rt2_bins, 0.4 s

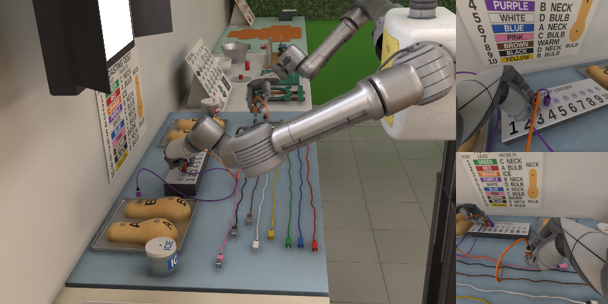R 498 -436 152, 10 57 -82, 98 -18 0, 2, tips 16 38 134, 17 63 135, 7 49 68, -11 46 60. L 711 -146 78, -2 -57 -82, -100 1 1, 14, tips 15 -30 135, 16 -73 136, 7 -47 78, -11 -43 71. Base. Camera 359 1365 801, 12 -90 -41, -99 -11 -5

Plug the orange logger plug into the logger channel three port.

0 139 193 133 127 128 123 255 128 129 128 129 126 127 128 128 128 128 128 128 116 158 169 129 127 128 223 128 128 128 128 129 128 128 128 130 128 128 128 128 128 128
